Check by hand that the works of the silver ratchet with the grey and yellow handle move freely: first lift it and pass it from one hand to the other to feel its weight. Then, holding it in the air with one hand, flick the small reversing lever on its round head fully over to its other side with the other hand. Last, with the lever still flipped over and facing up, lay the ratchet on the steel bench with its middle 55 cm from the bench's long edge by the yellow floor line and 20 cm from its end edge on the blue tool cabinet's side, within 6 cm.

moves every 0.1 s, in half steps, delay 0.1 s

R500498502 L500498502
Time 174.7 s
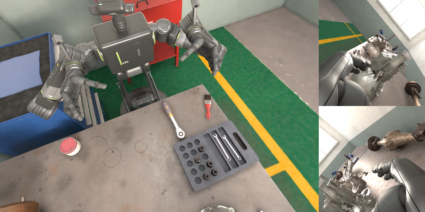C559 R442598315584510447447501415096t515488623i521606624m504606625r487607622l472604602e361644339 L530599348456509411410497544096t515512623i521394624m504394625r487393622l472396602e571657423

R500490504e512506497 L498492504e495502492
R498476506498500500500e533512495 L498476506498500500500e481498482
R497458508e548510498 L497458508e470490478
R498446506e554500502 L498446506e464478477
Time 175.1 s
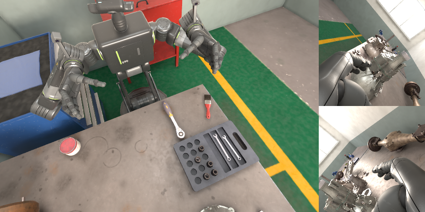C559 R442593315584510447447501415096t515488623i521606624m504606625r487607622l472604602e367645338 L530595349456508411410497544096t515512623i521394624m504394625r487393622l472396602e568656420

R498438506e558490505 L498438506e464468477
R500446502e550488508 L498444502e467468483
R500452500e539486511 L500452500e471470490
R500456500e535486513 L500458498e473474492
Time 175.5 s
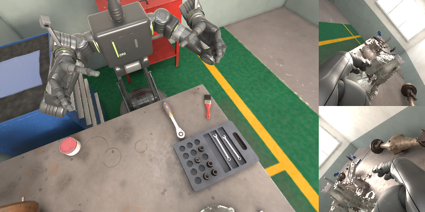C559 R442582316584510447447501415096t515488623i521606624m504606625r487607622l472604602e377642340 L530583349456508411410497544096t515512623i521394624m504394625r487393622l472396602e561649416

R500456500e539486513 L500456500e471474490
R502458500e545488516 L500456500e469474488
R502464498e551494518 L500462498e465478489
R500476498e550506522 L500476498e465490491
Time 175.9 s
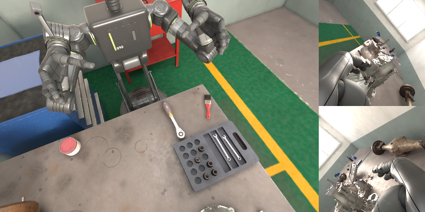C559 R442574315584510447447501415096t515488623i521606624m504606625r487607622l472604602e386639343 L530575349456509411410497544096t515512623i521394624m504394625r487393622l472396602e555644414

R500490498e549514518 L502490498502500500500e467502487
R500498500502500500500e531512508 L500500500
hold
hold
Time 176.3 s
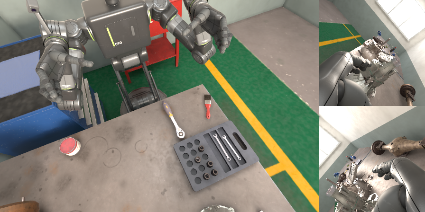C559 R442573314584511447447502415096t515488623i521606624m504606625r487607622l472604602e392641345 L530575348456509411410496544096t515512623i521394624m504394625r487393622l472396602e551644413

hold
hold
hold
Ri501500500r500489501l500498501
Ri502500500m501500500r500458494l502476507
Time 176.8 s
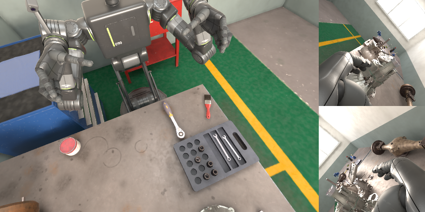C559 R442573315584510447447502415096t515488623i521606624m504606625r487606622l472604602e392641345 L530574348456509411410496544096t515512623i521394624m504394625r487393622l472396602e551644413

Ri502500500m502500500r502437467l506446496
Rm502500500r503449447l507439468
Rr502477457l505461455
Rl501489465
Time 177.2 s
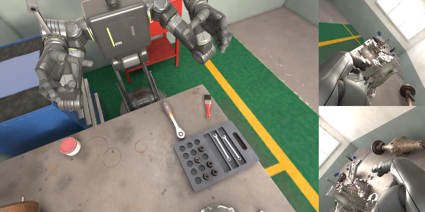C559 R442573315584510447447502415096t515488623i523606624m506606625r490540580l478541587e392641345 L530574348456509411410496544096t515512623i521394624m504394625r487393622l472396602e551644413

Rr500500496l500501484
Ri501498501r500501495 Lr500501500
R500500502t500506501i501491501m500494500l501500497 L498502502498502498500t500494501i500506501m500506500r500506500l500504502
R502502500498500502500t500511501i500486501m500488500 L496508502498506494500t500489501i500511501m500512500r500512500l500509504
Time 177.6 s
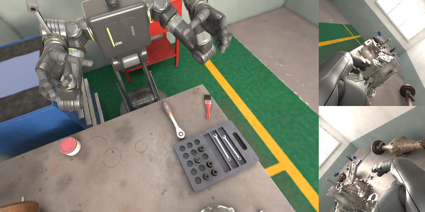C559 R442573315584510447447502415096t515488623i523605624m506606625r490540569l478539561e392641345 L530574348456509411410496544096t515512623i521394624m504394625r487393622l472396602e551644413

R504506496498500504500t500511501i500488500m500488500r500500499 L496518502499510490500t500488501i500512501m500512500r500512500
R505510492499500508500t500512500i500490500m500488500 L494526500499516484500t500487500i500512500m500512500r500512500
R507516489499500510500t500513500i500489500m500488500 L492538497500522480500t500488500i500511500m500512500r500512500l501506503
R509520487499500512500t500513500i500495500m500488500 L490546495500526476500t500488500i500511500m500512500r500512500l501510503
